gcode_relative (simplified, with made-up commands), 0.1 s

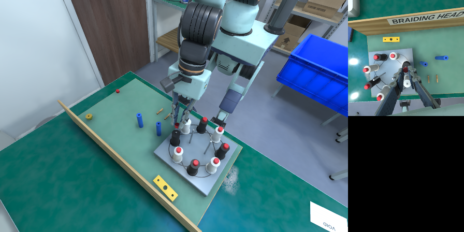R 510 79 171, 19 4 -98, 19 -98 0, 15. Base. Camera 760 233 589, -49 -34 -80, -63 77 6

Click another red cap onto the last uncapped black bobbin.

G91 G1 X0.1 Y0.3 Z-4.5 A0.0 B0.0 C0.0 S0.0
